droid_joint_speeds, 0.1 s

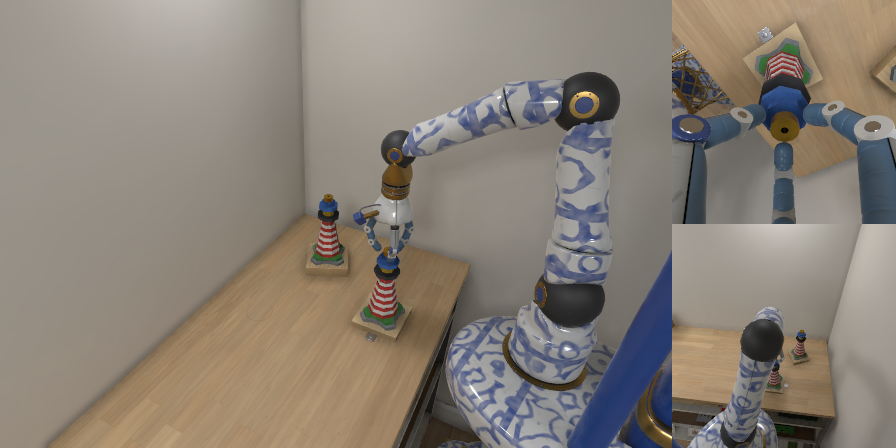R joints 51 14 62 115 -15 59 67, 431 28 225, 0 0 -100, 67 -74 0, 37, tips 0 -27 146, 23 14 146, -23 13 146. Torso joints 532. Base. Camera -1 739 843, 53 -64 -56, -76 -65 2

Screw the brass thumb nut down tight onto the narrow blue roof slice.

[0.33, 0.22, 0.47, 0.01, -0.30, 0.05, -1.71, 0.72, 0.000, 0.000, 0.000, 0.000, 0.000, 0.000, 0.000, 0.000, 0.000, 0.004, 0.000, 0.000, 0.00]
